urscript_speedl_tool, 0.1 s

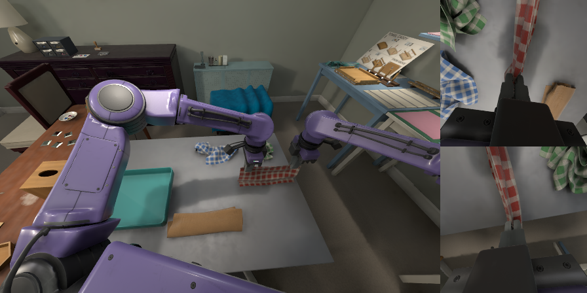R 295 487 334, 0 100 -1, -6 1 100, 2. L 110 487 321, -1 100 -1, 7 -1 -100, 6. Base. Camera 590, 0 75 66, 100 0 0

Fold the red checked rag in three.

speedl(in_tool([0.001, 0.048, 0.049, 0.00, 0.00, 0.00]), a=5) # right
rq_move(255) # right
speedl(in_tool([-0.007, -0.053, 0.039, 0.00, 0.00, 0.00]), a=5) # left
rq_move(243) # left
set_base([0.000, 0.000, 0.00])
